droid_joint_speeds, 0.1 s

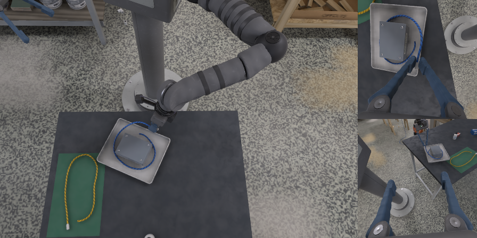R joints 30 52 8 123 -102 117 -71, 388 -227 297, 9 83 -56, 100 -7 6, 124. L joints 104 60 -113 111 -105 72 -65, 520 258 89, 17 -24 -96, -98 5 -18, 8. Camera 812 436 1035, -35 -10 -93, -36 93 4

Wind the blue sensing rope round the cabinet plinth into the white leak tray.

[0.00, 0.00, 0.00, 0.00, 0.00, 0.00, 0.00, 0.00, -0.23, -0.04, -0.04, -0.37, 0.17, -0.24, -0.98, 0.95]
